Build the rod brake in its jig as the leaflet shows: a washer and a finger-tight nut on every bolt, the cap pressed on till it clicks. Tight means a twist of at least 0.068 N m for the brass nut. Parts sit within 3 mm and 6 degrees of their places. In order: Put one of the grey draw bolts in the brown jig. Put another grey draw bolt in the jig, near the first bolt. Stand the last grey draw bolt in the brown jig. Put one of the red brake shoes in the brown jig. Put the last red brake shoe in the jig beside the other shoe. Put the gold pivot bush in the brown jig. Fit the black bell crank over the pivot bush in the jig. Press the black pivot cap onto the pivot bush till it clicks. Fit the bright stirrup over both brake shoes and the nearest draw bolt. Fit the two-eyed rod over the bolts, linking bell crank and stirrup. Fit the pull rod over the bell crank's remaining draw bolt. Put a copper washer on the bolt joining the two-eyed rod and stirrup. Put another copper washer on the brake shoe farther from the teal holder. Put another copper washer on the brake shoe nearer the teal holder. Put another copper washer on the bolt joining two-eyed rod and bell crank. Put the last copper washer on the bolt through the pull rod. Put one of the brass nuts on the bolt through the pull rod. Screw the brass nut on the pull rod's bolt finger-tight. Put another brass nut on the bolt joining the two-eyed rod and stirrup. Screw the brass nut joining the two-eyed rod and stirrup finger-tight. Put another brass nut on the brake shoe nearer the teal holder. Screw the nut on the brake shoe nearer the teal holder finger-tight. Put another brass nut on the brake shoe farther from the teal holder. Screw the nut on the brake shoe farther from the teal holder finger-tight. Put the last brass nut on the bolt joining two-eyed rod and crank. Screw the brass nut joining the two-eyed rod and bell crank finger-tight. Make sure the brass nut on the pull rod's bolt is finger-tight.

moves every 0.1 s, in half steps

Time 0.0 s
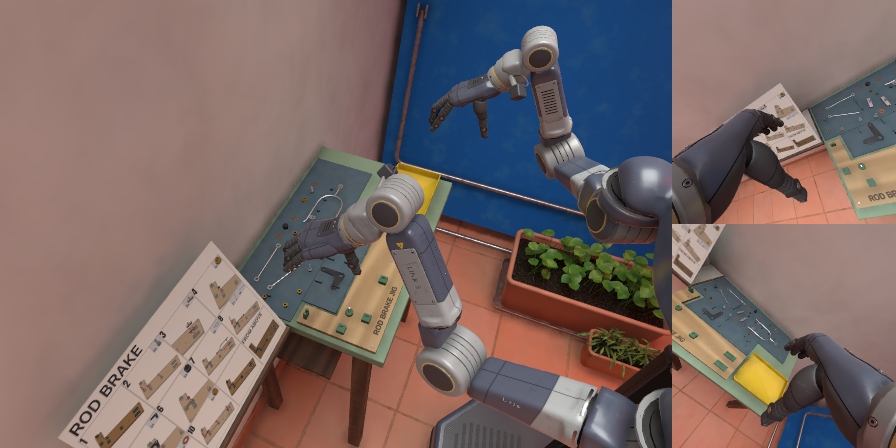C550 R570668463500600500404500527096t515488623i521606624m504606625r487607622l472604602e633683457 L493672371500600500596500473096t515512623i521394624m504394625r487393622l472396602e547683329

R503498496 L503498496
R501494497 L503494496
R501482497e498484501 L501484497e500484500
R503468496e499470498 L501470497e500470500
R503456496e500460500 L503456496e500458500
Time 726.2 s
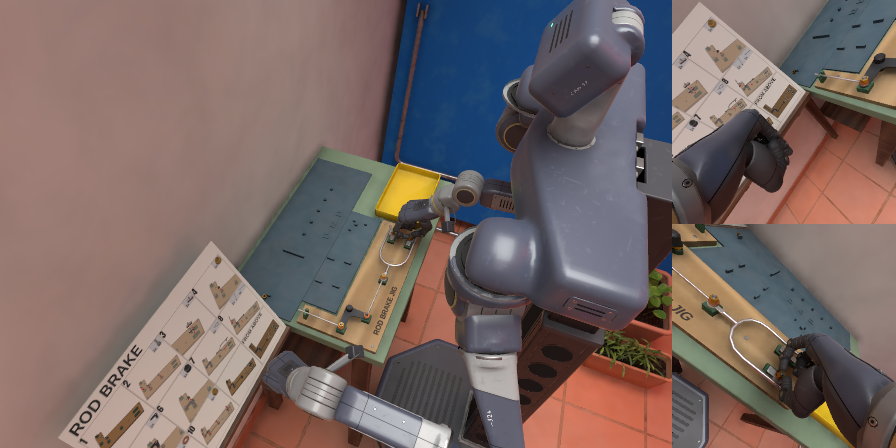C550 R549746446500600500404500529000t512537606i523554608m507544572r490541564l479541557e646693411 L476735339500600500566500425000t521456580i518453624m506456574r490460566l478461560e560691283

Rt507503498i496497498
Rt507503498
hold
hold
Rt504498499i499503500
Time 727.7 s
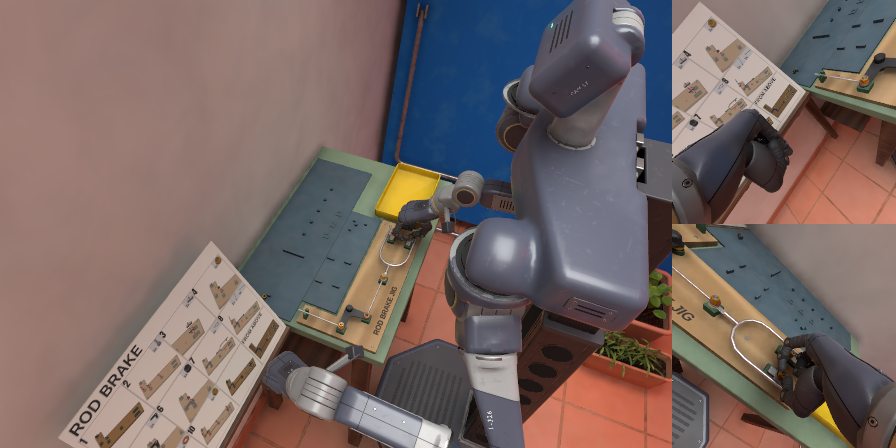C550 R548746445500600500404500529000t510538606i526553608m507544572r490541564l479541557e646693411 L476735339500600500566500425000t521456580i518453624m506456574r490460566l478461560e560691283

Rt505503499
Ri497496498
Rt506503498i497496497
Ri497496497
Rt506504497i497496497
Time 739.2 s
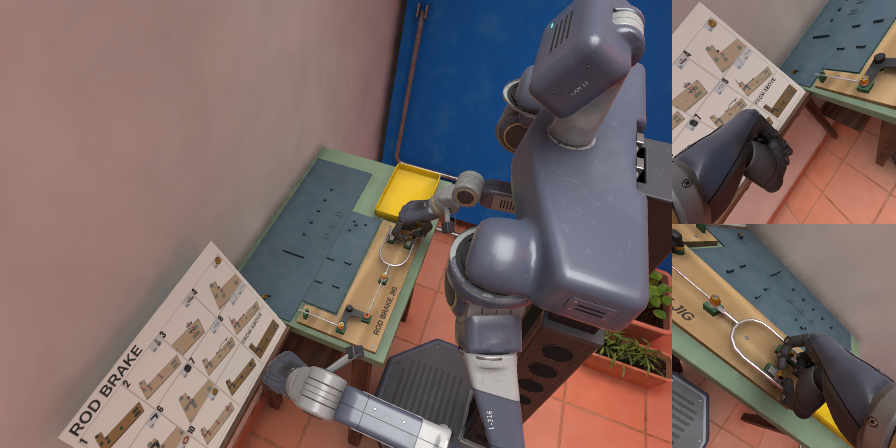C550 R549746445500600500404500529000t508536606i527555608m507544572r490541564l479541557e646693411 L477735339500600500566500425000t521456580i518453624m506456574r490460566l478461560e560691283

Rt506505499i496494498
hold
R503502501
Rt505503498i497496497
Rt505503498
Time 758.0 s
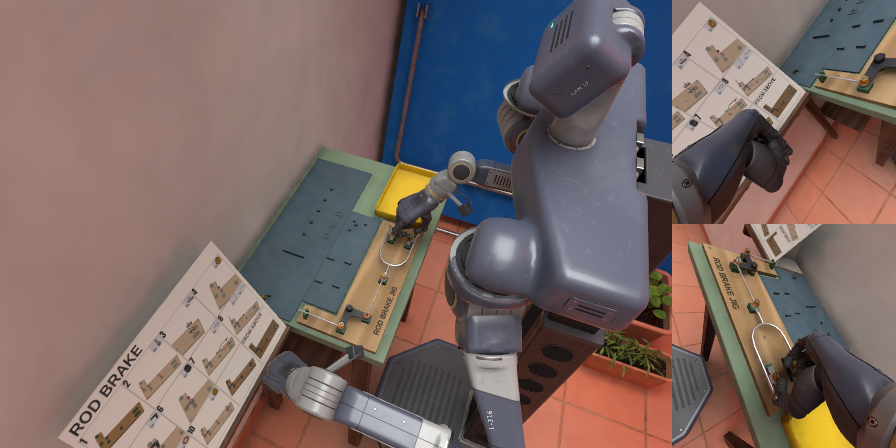C550 R548742445500600500403500475008t517531607i518564608m507543574r490541566l479539560e646700435 L477735339500600500566500425000t521456580i518453624m506456574r490460566l478461560e560691283

R500516500500456500500
R500514500500462500500
R500512500500470500500
R500508500500480500500
R502504499500488500500t500504500i500495500
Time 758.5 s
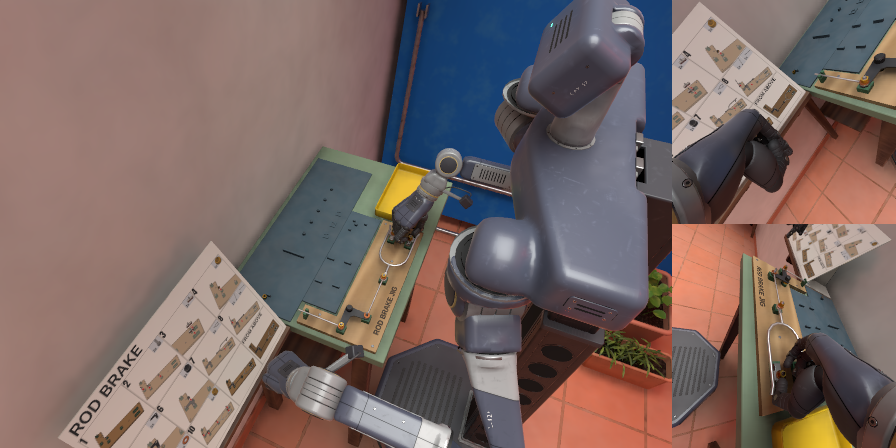C550 R548747445500600500418500442008t517531607i518564608m507543574r490541566l479539560e640704442 L476735339500600500566500425000t521456580i518453624m506456574r490460566l478461560e560691283

R503502501500494500500t500505500
Ri500494500
Ri500494500
Rt500497499i500494499
Rt501498499i501498498
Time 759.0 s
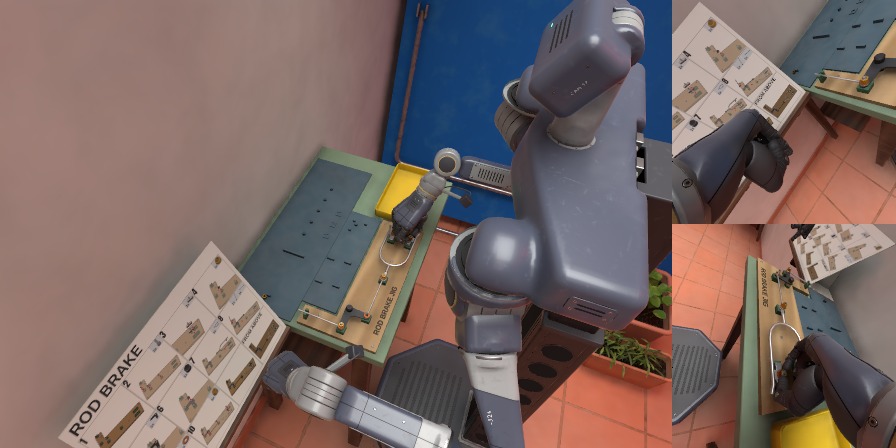C550 R548747445500600500420500440002t517534607i518558609m507543574r490541566l479539560e639705442 L476735339500600500566500425000t521456580i518453624m506456574r490460566l478461560e560691283

Rt501502498i501496497m500500498r500500498l500500498
R503500501t501504498i501496496m500500497r500500497l501500497
Rt500504498i501495497m500500497
Rt500504498i501494497m500500497r500500497l501501497
Rt500503499m500500497r500500497
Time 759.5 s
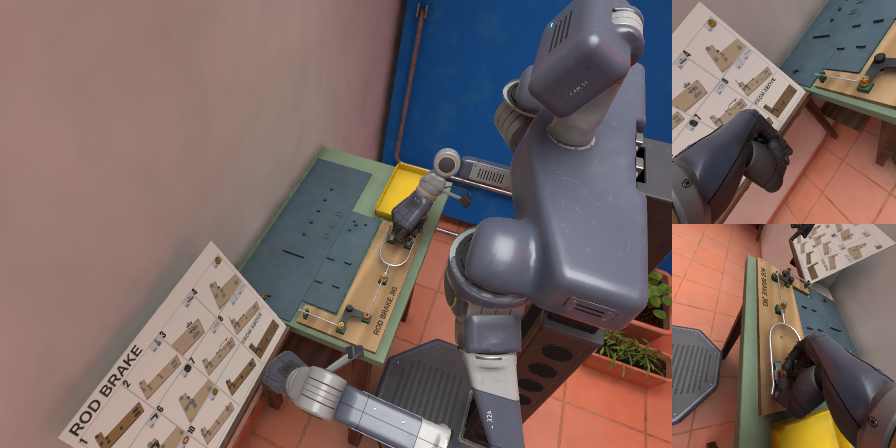C550 R548747445500600500420500440001t518534605i518557608m507543570r490541562l479540556e639705442 L476736339500600500566500425000t521456580i518453624m506456574r490460566l478461560e560691283

Rt500503499m500500497l500500498
Rm500500497r500500497l500500498
Rm500500497l500500498
Rm500500497r500501497l500501498
Rm500500497l500501498
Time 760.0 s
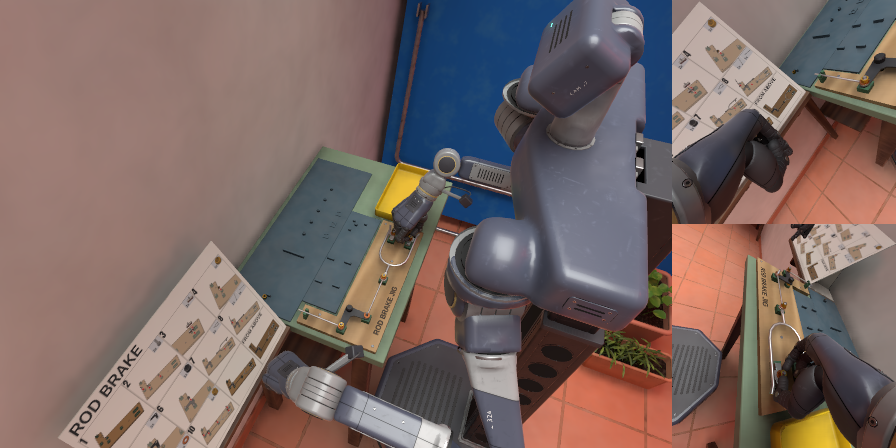C550 R548747445500600500420500440001t518534606i518557608m507544565r490541558l479540553e639705442 L476736339500600500566500425000t521456580i518453624m506456574r490460566l478461560e560691283

Rr500501498l500501498
Rm500501498r500501498
R503500501500502500500t500504498i501493496r499501499l500501499
R503500501500514500500t501509495i502488493m500501500r499501500l500500501
R505498502500530500500t502515492i504484489l500500501
R506498504500538500500l501500500
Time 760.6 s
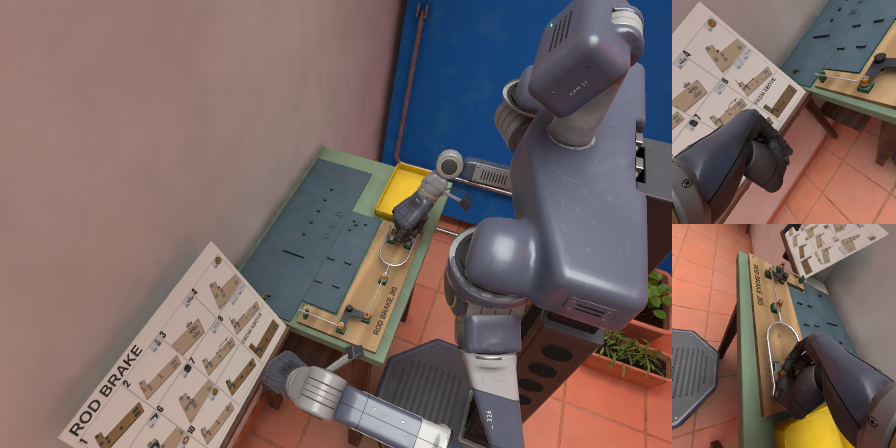C550 R548747445500600500414500449001t517535605i518557608m507545563r490542557l478541552e642703440 L476736339500600500566500425000t521456580i518453624m506456574r490460566l478461560e560691283

R505500502500540500500i504483489
R505500502501540502500m500500499r500501499l500501499
R503500503501540502500
R503500503500540500500t504515492
R504500500500540500500
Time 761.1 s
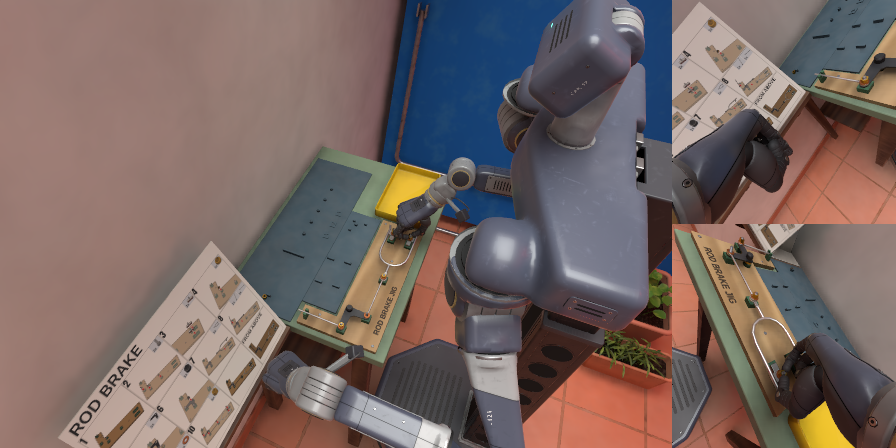C550 R548747445500600500401500485000t516535606i519556608m507545563r490543556l478542551e648698431 L476735339500600500566500425000t521456580i518453624m506456574r490460566l478461560e560691283

R504500500500540500500
R504502498498540501500
R504502498500540500500
R504502498500538500500
R501500497500524500500
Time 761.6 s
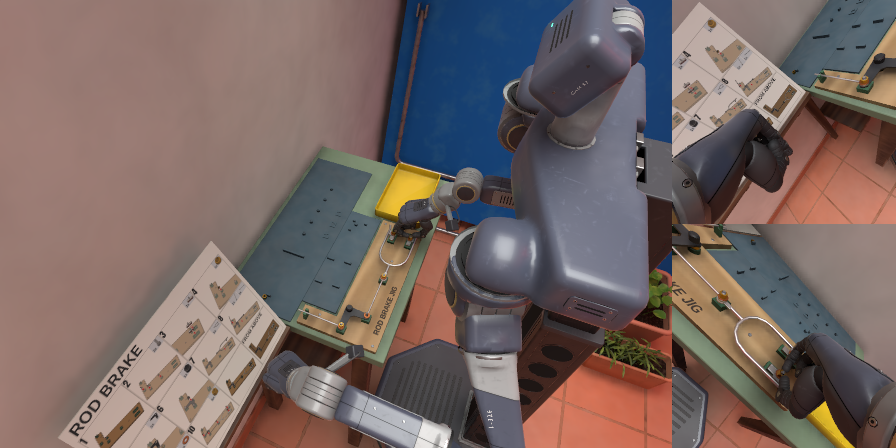C550 R549747446500600500402500522000t515535606i519555608m507545563r490543556l478542551e647694416 L477735339500600500566500425000t521456580i518453624m506456574r490460566l478461560e560691283

hold
R501500497498502501500
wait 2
Rt505513493i503488493
Rt502505498i501495498
Rt500499500i500501500
Rt500498500i500502500
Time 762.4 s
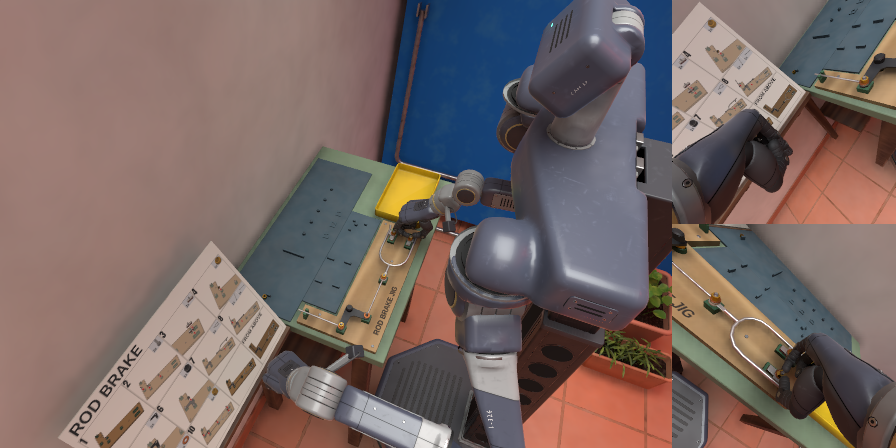C550 R549746446500600500404500526000t515535606i519555608m507545563r490543556l478542551e647693414 L477735339500600500566500425000t521456580i518453624m506456574r490460566l478461560e560691283

Rt500496500i499504500
Rt500495500i499504499
Rt501494501i499507500m500499505r500500503l500500502
Rt502498500m500499506r500498506l501498504
Rm500500507r500499504l501497506
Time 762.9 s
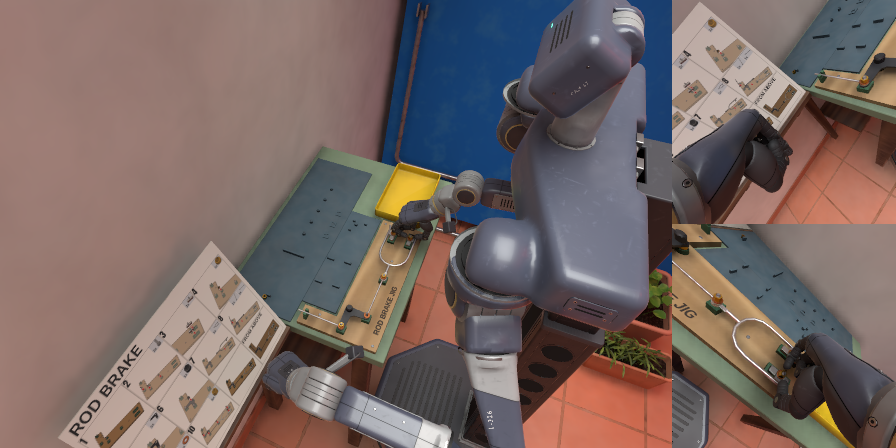C550 R549747445500600500403500526010t516528607i518563608m507544566r490543559l478542553e647693414 L477735339500600500566500425000t521456580i518453624m506456574r490460566l478461560e560691283

Rt502502500i500501500m499500506r500498505l501498503
Rm499500505r500499504l500500502
Rm500500504r500498503l500500502
Rm500500502r500500502
Rr500500502
Rl501500501
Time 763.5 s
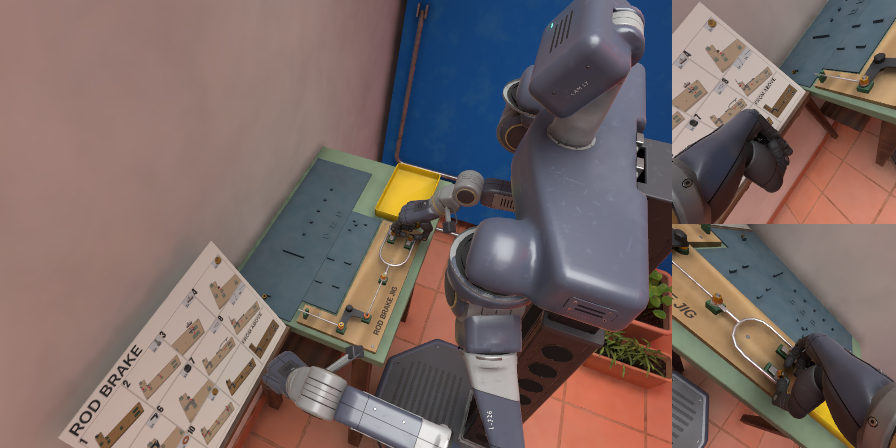C550 R549747445500600500403500526008t517530607i518564608m506544574r490540565l478540558e647693414 L476735339500600500566500425000t521456580i518453624m506456574r490460566l478461560e560691283

Rl501500501
R501492502
R503480501
R502472499
R502472499
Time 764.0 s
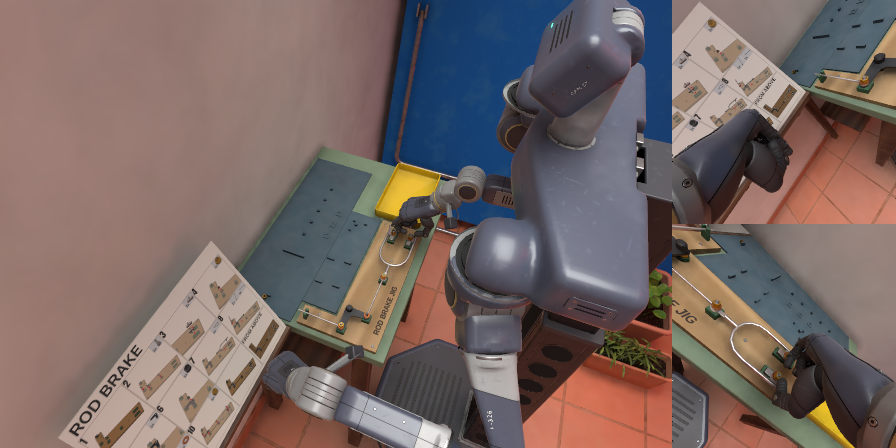C550 R549742445500600500403500526008t518531607i518564608m506544574r490540566l479540559e647693414 L477735339500600500566500425000t521456580i518453624m506456574r490460566l478461560e560691283

R501482502
hold
hold
hold
R481500491500502500500t500498500i500501500
R454500478500504500500
